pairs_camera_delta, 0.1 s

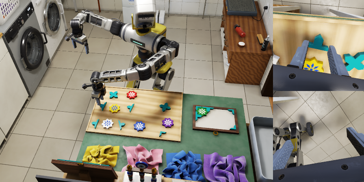R -395 -299 1993, 3 69 72, -81 -40 42, 110. L -235 65 1816, 3 69 72, 29 -70 65, 40. Base. Camera 1413, -3 -69 -72

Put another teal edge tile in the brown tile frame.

R: position x=+0 y=+0 z=+0 | L: position x=+0 y=+3 z=+4 rotation rx=-0.5 ry=+0.4 rz=+0.3 | base forward=+0 left=+0 turn_left=+0.0
